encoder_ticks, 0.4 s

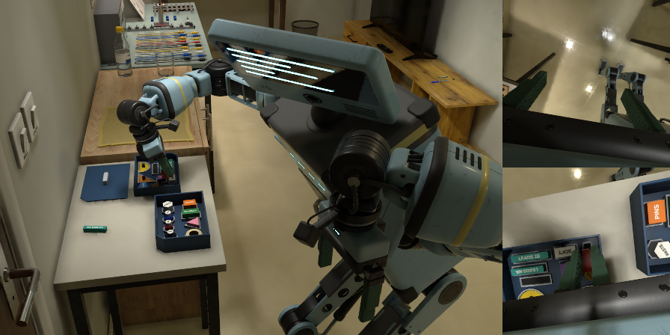R joints 119 78 -92 104 -79 104 35, 385 -453 851, -37 5 -93, 14 99 0, 14. L joints 47 116 19 128 133 -100 42, 297 361 1095, 0 0 -100, 0 -100 0, 110. Torso joints 342. Base. Camera 636 839 1641, -32 -80 -52, -93 37 0
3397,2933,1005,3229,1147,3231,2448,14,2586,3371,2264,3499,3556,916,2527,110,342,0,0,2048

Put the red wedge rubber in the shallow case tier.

3380,2947,1001,3234,1148,3205,2476,0,2586,3372,2264,3499,3556,916,2527,110,342,0,0,2048
